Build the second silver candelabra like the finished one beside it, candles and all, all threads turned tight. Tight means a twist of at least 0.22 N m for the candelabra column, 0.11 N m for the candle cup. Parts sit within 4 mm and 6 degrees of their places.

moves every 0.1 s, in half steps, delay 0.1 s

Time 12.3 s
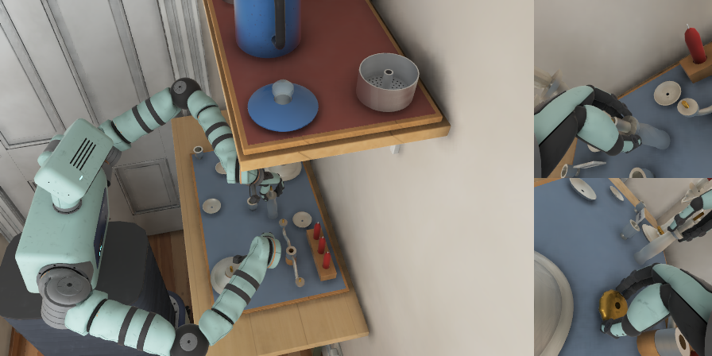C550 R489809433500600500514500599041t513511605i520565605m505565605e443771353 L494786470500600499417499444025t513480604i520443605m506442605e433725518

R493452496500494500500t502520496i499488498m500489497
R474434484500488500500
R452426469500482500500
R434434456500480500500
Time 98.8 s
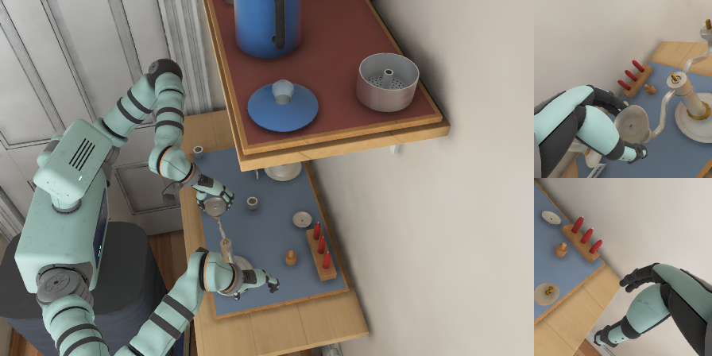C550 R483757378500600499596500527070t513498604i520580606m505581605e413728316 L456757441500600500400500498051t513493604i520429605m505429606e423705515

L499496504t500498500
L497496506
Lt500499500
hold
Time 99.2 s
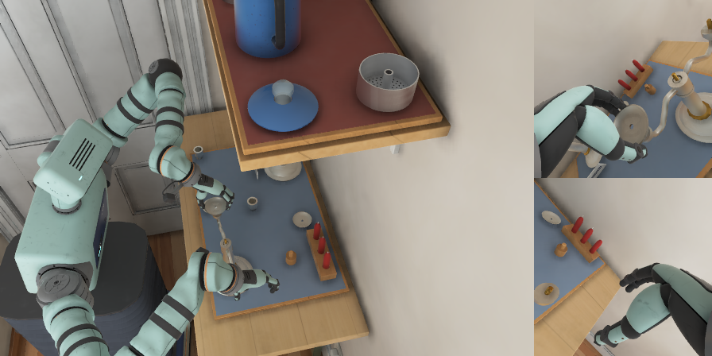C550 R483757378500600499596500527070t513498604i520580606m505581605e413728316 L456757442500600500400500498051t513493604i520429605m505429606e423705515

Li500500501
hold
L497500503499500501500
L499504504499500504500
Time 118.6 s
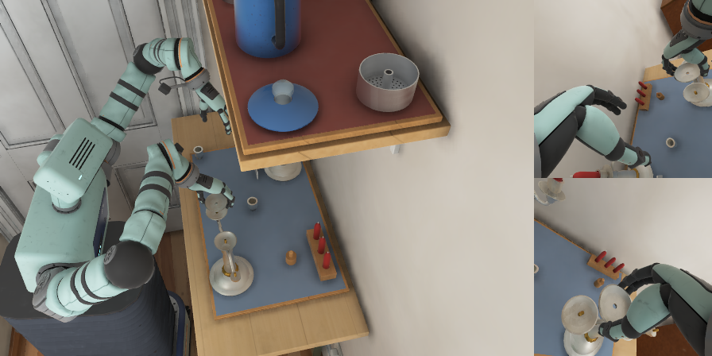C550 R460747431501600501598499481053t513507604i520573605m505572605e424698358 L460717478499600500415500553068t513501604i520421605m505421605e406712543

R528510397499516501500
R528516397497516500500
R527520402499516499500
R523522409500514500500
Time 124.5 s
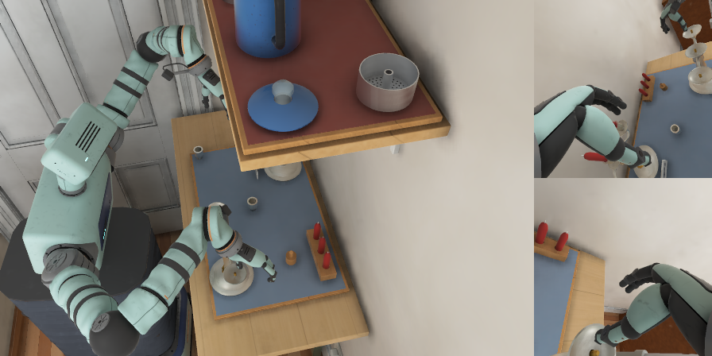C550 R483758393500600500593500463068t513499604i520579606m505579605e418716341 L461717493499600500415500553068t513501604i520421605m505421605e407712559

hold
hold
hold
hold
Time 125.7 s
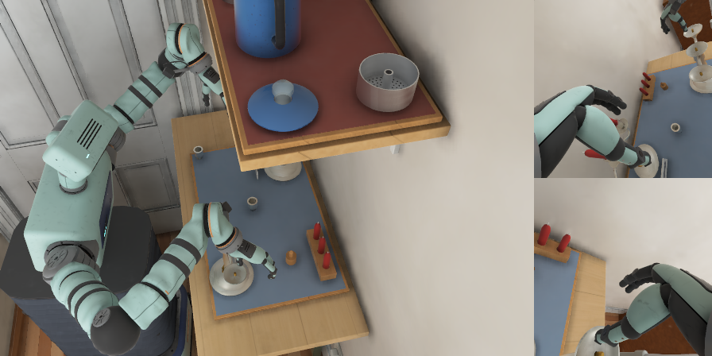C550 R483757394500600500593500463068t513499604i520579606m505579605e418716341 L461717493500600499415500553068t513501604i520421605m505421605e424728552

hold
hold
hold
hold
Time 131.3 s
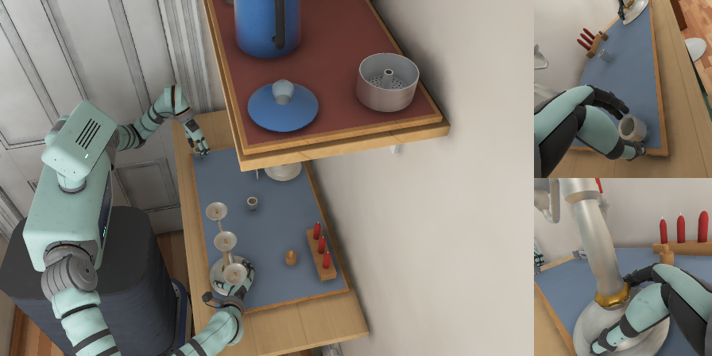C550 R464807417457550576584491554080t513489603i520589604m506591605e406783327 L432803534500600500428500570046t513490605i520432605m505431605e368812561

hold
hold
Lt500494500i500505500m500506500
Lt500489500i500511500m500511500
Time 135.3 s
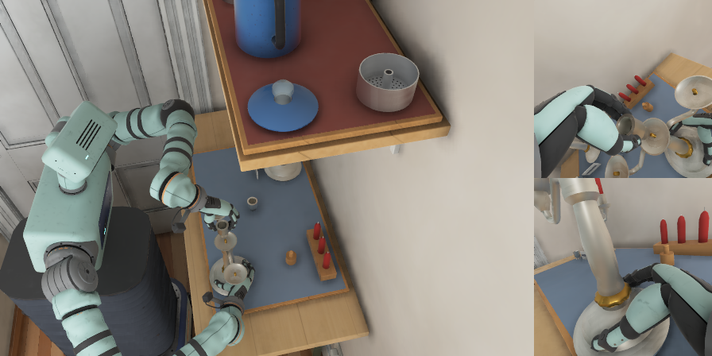C550 R464807417457549575584491554080t513492603i520589604m505590605e406783327 L463750418500600500403500478025t513479604i520442605m505442605e433718486

L497502500
hold
Rm495488501 Lt502490498
hold
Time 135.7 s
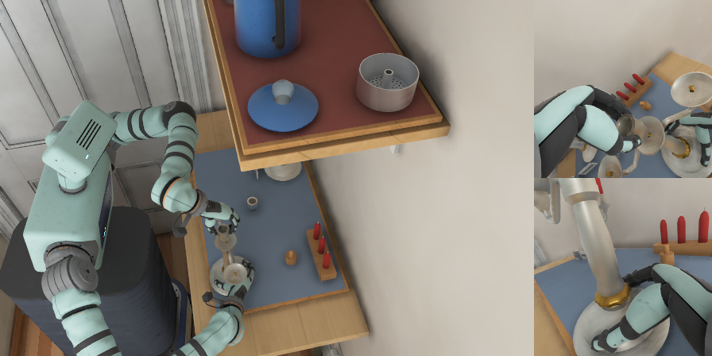C550 R464807417457549575584491554080t513492603i520589604m505590605e406783327 L463751417500600500402500478025t513479604i520442605m505442605e433718486

hold
Rm495487501
hold
hold
hold
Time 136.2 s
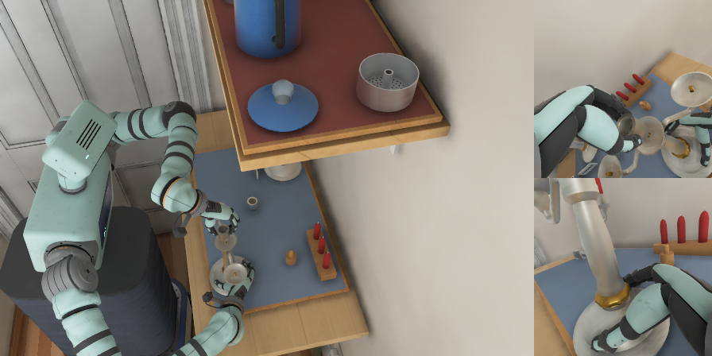C550 R464807417457549575584491554080t513492603i520589604m505590605e406783327 L463751417500600500402500478025t514480604i520442605m505443605e433718486

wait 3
L501500501
L503506503t500490498
L500510503
Rm495486501 L499510501
L499510501
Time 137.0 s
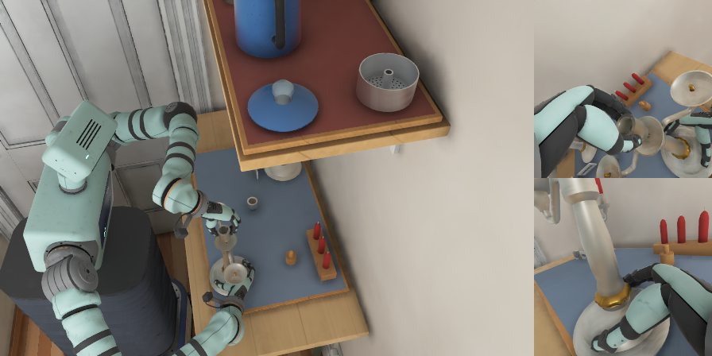C550 R464807417457549575584491554080t513492603i520589604m505590605e406783327 L464753418500600500402500478025t513480604i520442605m505443605e434719486

L499510501
L499510501
L499508501
Rt496503500
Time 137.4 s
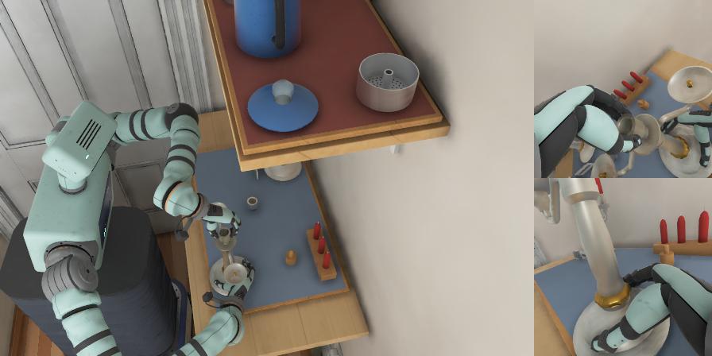C550 R464807417457549575584491554080t513492603i520589604m505590605e406783327 L464756418500600500402500478025t513480604i520442605m505443605e435721487

hold
hold
hold
Rt496503500
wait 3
Rm495485501
hold
hold
Re501498501 L499500501500542500500e528550529
L499500501500584500500
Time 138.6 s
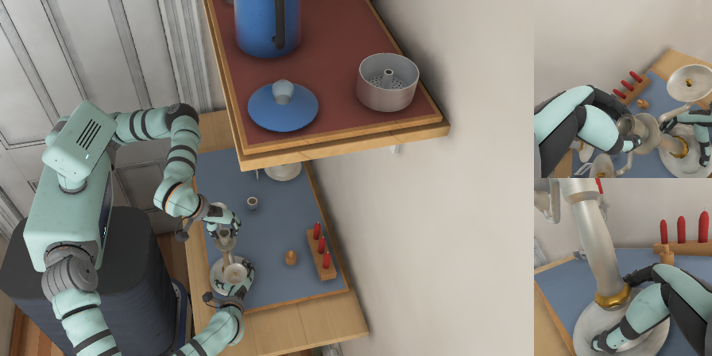C550 R464807417457549576584491554080t514492603i520589604m505590605e406783327 L464756417500600500401500483025t513479604i520442605m505442605e437725489

L500500503499596499500
Rt496503500 L499500501499598499500e529612536
L499500501500600500500
L500500503500600500500
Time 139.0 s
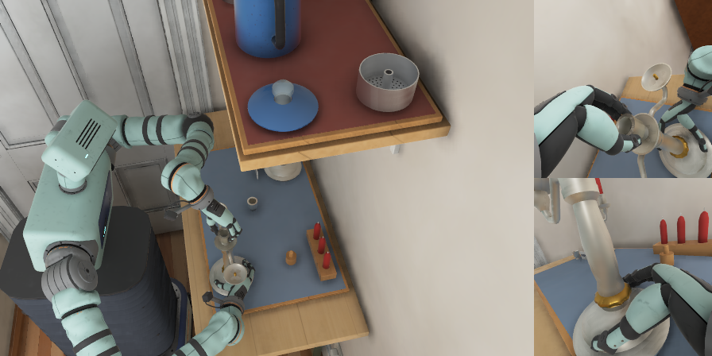C550 R464807417457549576584491554080t514492603i520589604m506590605e406783327 L464756418500600500415500553025t513479604i520442605m505442605e444747498

L500500503500600500500e500572494
Rt496503500 L499500501500600500500t499490498
L499500501499600501500e497516483
L500500503499600501500e500482486
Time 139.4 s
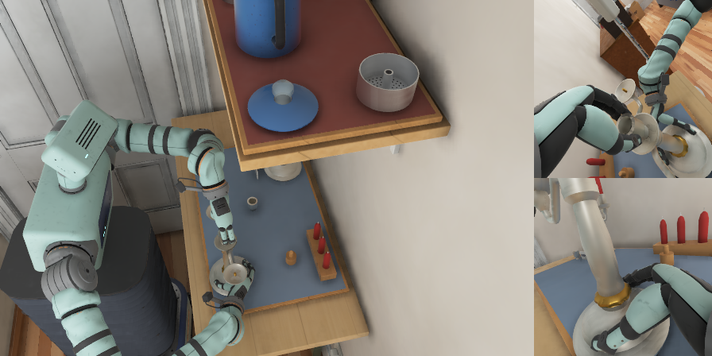C550 R464807417457549576584491554080t514492603i520589604m506590605e405783327 L464756418500600501475499597024t513479604i520442605m505442605e443756495

L501498501500600500500
Rm494485502 L501498501500600500500t500493498i500504499m500504499
L500500500500600500500t500498500i500502500m500501500
L499500501499592499500t500501500i499500500m500499500
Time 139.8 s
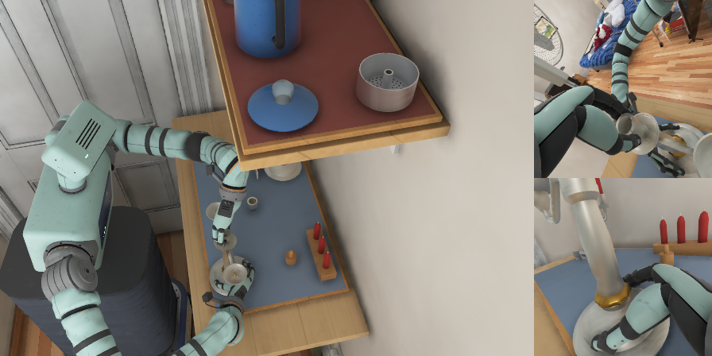C550 R464807417457549576584491554080t514492603i520589604m505590605e405783327 L464756418500600500550500587025t513479604i520442605m505442605e441747484

L499498501499554499500t500501500i499499500
L499498501500508500500t500502500i500498500m500498500
L499498504500462500500t500502500i500497500m500497500
L499496504501426499500t500505500i500495500m500495500
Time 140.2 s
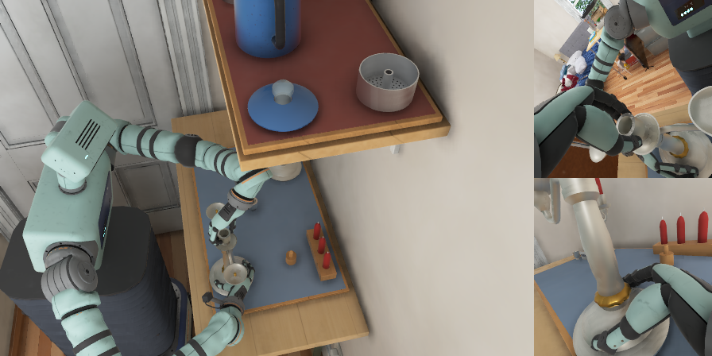C550 R464807417457549576584491554080t514493603i520589604m505590606e406783327 L464756417500600500571500570029t513482605i520440606m505440605e440745482

L499496504500408500500
Rm494485501 L499496501499404501500e514538560
L499498501499406501500
L497498500500406500500
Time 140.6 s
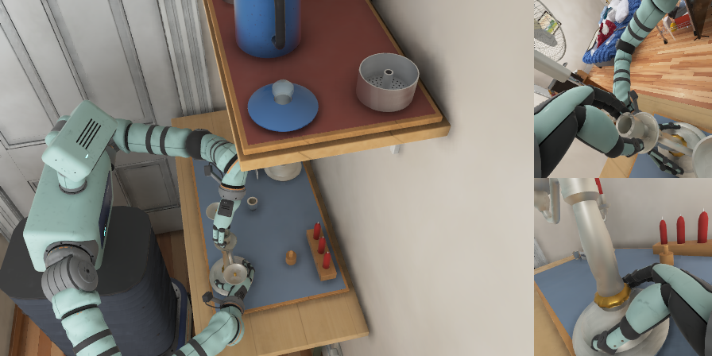C550 R464807417457549576584491554080t514492603i520589604m505589606e405783327 L464756418500600500510500600038t513486605i520435606m505436605e444752496

L497498500500406500500e504482537
Rm495486500 L499496501499406499500
L499498501500406500500
L497498500499406501500e491434492
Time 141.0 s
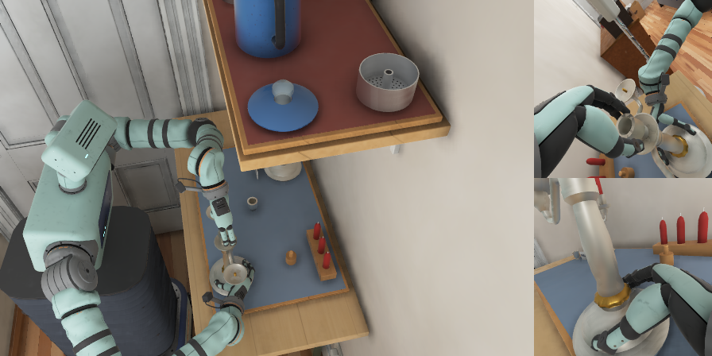C550 R464807417457549576584491554080t514492603i520589604m505589605e405783327 L464756418501600501441500581038t513486605i520435606m505436605e444743502

L497496500499404501500
L499496499500404500500
L499498499500404500500
L499498499499406499500t500496500i500503500m500503500
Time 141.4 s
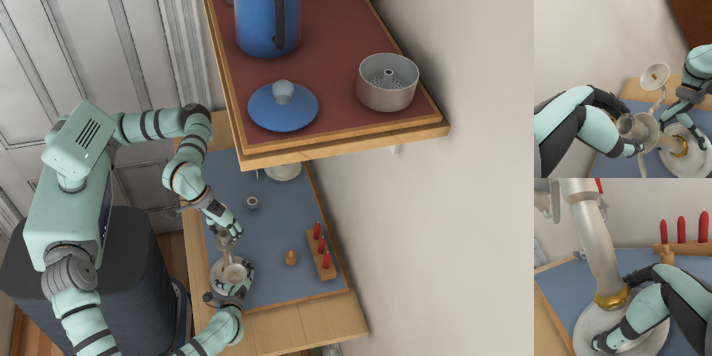C550 R464807417457549575584491554080t514492603i520589604m505590605e406783327 L463756418500600501402499521038t513486605i520435606m505436605e438724494

Rm495486501 L499496501499406499500t500493500i500506500m500505500
L499494501500412500500e447448425
L499494501500448500500t500495500i500506500m500505500
L499498501499492499500t500499500i500501500m500501500
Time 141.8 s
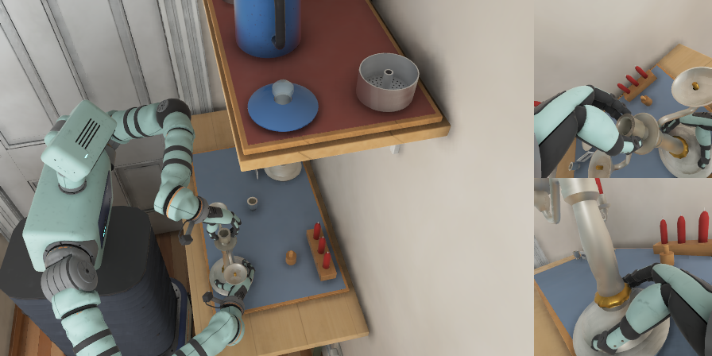C550 R464807417457549575584491554080t514493603i520589604m505590605e406783327 L463756417500600500410500457028t513481605i520440606m505440605e428712480

Rm495485502 L500498503500544500500t501495499i500503499m500502499
L499500501500586500500t501491498i500504499m500503499
Re500500500 L499498501499604501500t501489497i500505498e563592579
L500498503499608501500t500489498i499506499m500505499
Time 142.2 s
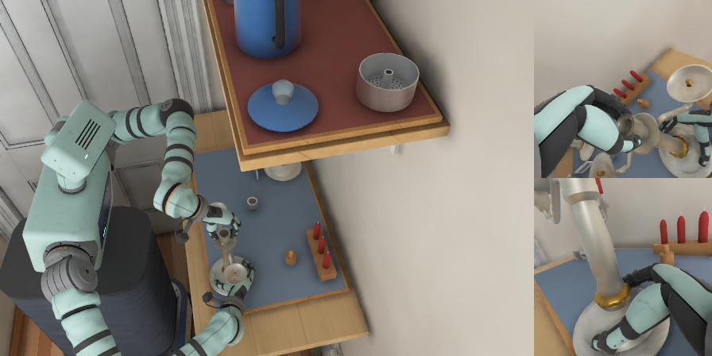C550 R464807417457549576584491554080t514493603i520589604m505590605e406783327 L463756417500600500400500497025t513479604i520441605m505441605e438723493

L500498503499608499500
L500498503499608499500t500490498i499506499
L501498501500608500500e516596515
L501498501499608501500
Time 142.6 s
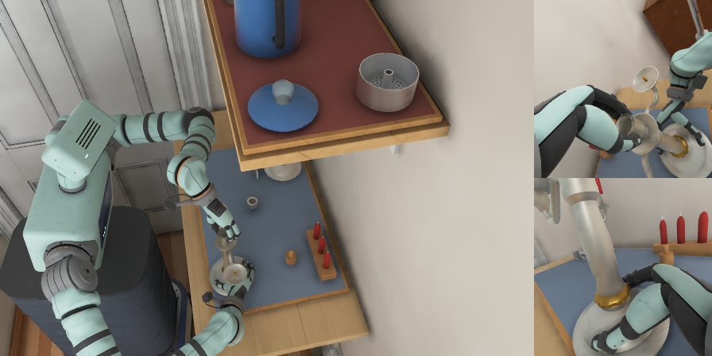C550 R464807417457549576584491554080t514492603i520589604m505590605e405783327 L463756418500600501430500572025t513479605i520442605m505442605e444745502

L501498501499608501500
L501498501500608500500e496532460
L500498500500608500500
L500498500500610503500t499492498i499505499m500504499
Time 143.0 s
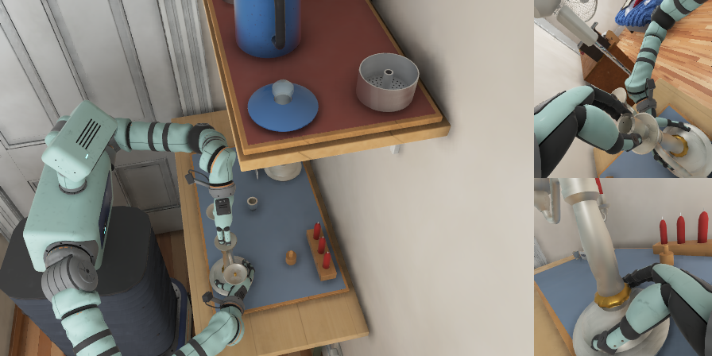C550 R464807417457549576584491554080t514493603i520589604m505590605e405783327 L464756418501600500505500600024t514479605i520441605m505442605e443752494

L499498501500610503500t499497500i500502500m500501500
Rm495486501 L499498501500600500500t500501500i500499500m500499500
L499498501499560499500t500502500i500499500m500499500
L499498501500510500500t500502500i500498500m500498500
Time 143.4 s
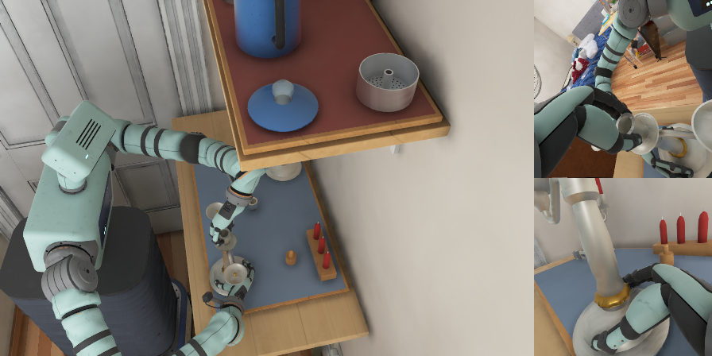C550 R464807417457549576584491554080t514493603i520589604m505590605e406783327 L464756417500600500573501569027t514480605i520440606m505440605e439742479

L497498503503456500500t500503500i500498500m500498500
L497498503501416499500t500506500i500495500m500495500e526558569
L497498503499398499500t499505500i500496500m500496500
L497496503497392500500
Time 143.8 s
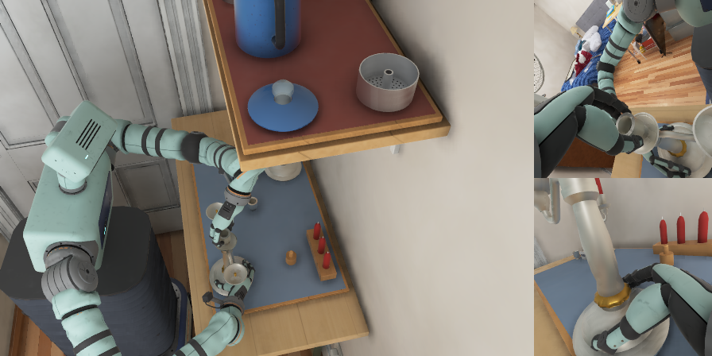C550 R464807417457549576584491554080t514492603i520589604m505589605e405783327 L464756418500600501540499592035t514484605i520436606m505437606e443751492

L497498500499392501500e510508559
L497498500499392501500
L497498500500392500500e501460528
L497496500500392500500i500501500
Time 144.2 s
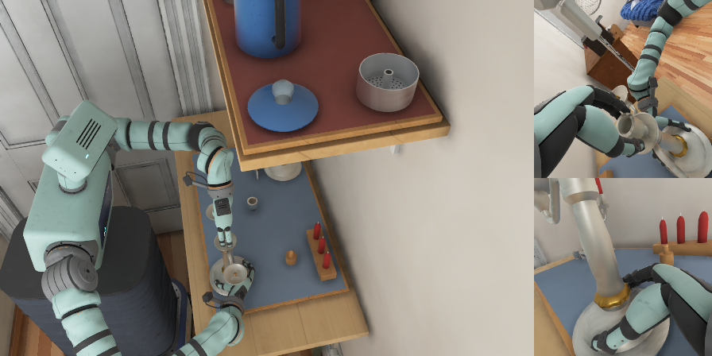C550 R464807417457549576584491554080t514492603i520589604m505589605e405783327 L464756418500600501458499591038t513486605i520435606m505435606e444747502

Rm494487501 L499496499499392501500
L500498500497392500500
L499498501499392499500t499500500e469408448
L499496501500392500500t499496500i500504500m500503500
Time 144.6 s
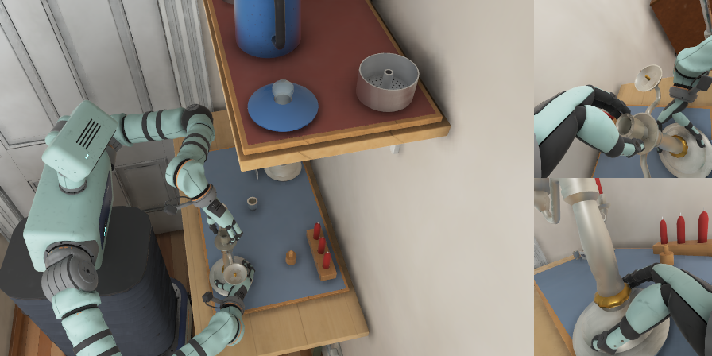C550 R464807417457549576584491554080t514492603i520589604m505589605e405783327 L464756418500600500405500531038t513486605i520436606m505435606e439727496

L499496499500392500500t499494500i500507500m500506500
L499496499500398500500t500494500
L499494501499438499500t500494500i500505500m500506500
L499494501499480499500t500497499i499503499m500502499
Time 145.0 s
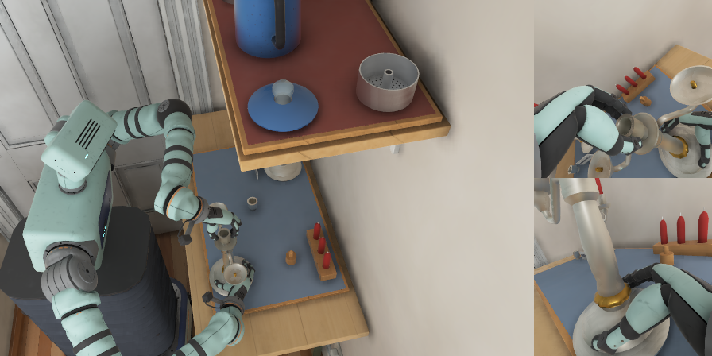C550 R464807417457549576584491554080t514493603i520589604m505590605e406783327 L464756417500600500410500457028t512481605i521441606m505440606e428712480

Lt501493498i499505498m500503498
L500498503500500500500t502489497i499507498m500504498
hold
L499498501500518500500t501488497
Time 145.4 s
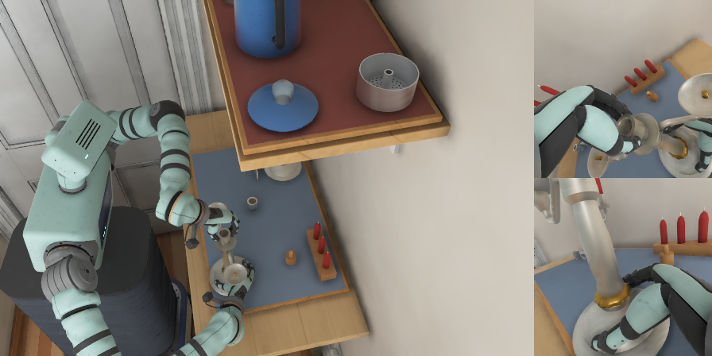C550 R464807417457549576584491554080t514492603i520589604m505590605e406783327 L464756417500600500412500453025t512480604i520443605m505442605e427712480

L499498501500556500500e542540551
L497498503500586500500t501489498
L499498504500594500500t501490498m500504499
L500498503500594500500
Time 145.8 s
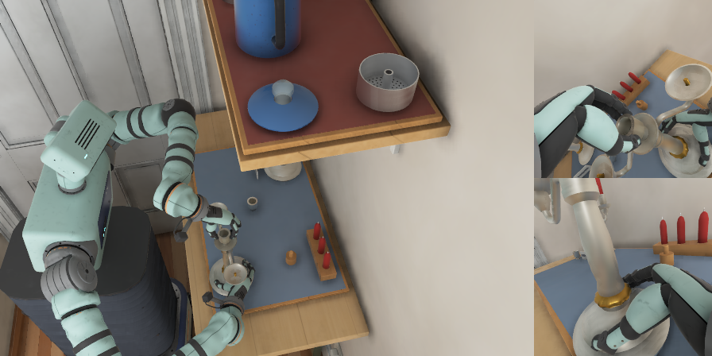C550 R464807417457549576584491554080t514492603i520589604m505589605e405783327 L463756417500600500400500499025t513479604i521442605m505442605e438723493

L499498501499594501500
Rm495487501 L500498503499596501500e528600537
Rt495503500 L500498503500596500500
L500498503500594500500
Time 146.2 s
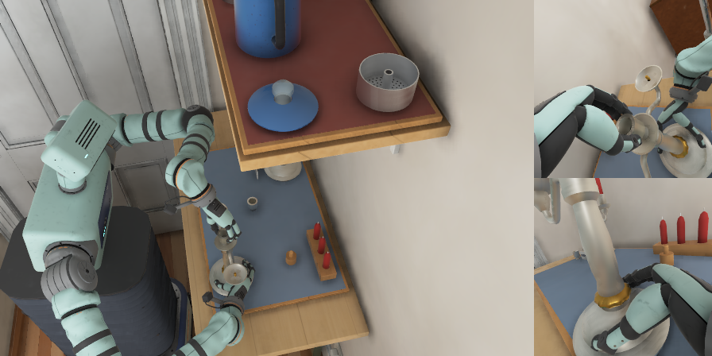C550 R464807417457549576584491554080t514492603i520589604m505590605e405783327 L464756418500600500424500566025t514480604i521442605m505442605e444743502

L500498503500594500500e505562489
L500498503499596501500
L500498500500596503500
L500498500501596501500
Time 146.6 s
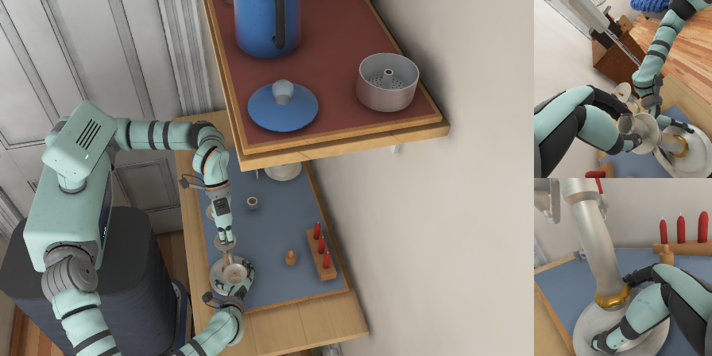C550 R464807417457549576584491554080t514493603i520589604m505590605e406783327 L464756418500600500487500599025t514479604i521442606m505442605e444752498

L499498501500596500500t498491498i498508498
L499498501500596500500t499495499i499505499m500502499
L499498501501596501500t500499500i500501500m500501500
L499498501500576500500t500501500i500499500m500499500
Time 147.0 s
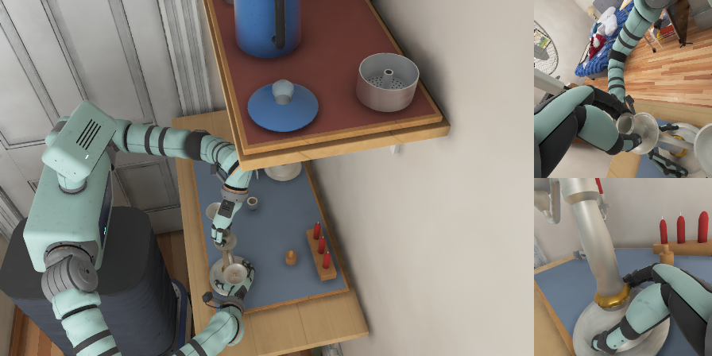C550 R464807417457549576584491554080t514493603i520589604m505590605e406783327 L464756418500600500557500582025t514479604i521441606m505441605e441745484

L499498501500536500500t500502500i500499500m500499500
L499496501501486499500t500503500i500498500m500498500
L497496503501438499500t500503500i500498500m500498500e523546552
L499498504500406500500t500505500i500495500m500496500
